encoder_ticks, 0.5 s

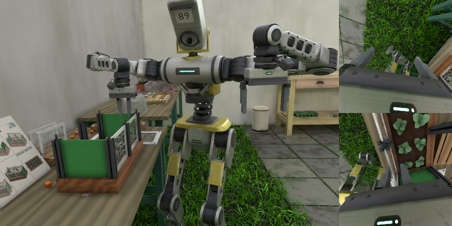R joints 112 61 -105 133 -79 86 47, 317 -209 224, 1 0 -100, 39 -92 0, 26. L joints 112 80 -92 115 -78 106 -113, 350 361 292, 0 0 -100, 50 -87 0, 110. Torso joints 396. Base. Camera 1095 456 457, -85 -48 -23, -48 87 -5
3328,2746,856,3563,1149,3030,2588,26,3327,2953,998,3355,1165,3256,762,110,396,0,0,2048

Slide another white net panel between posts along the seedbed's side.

3347,2914,850,3404,1124,3121,2314,26,3325,2954,997,3357,1163,3253,762,110,397,0,0,2048
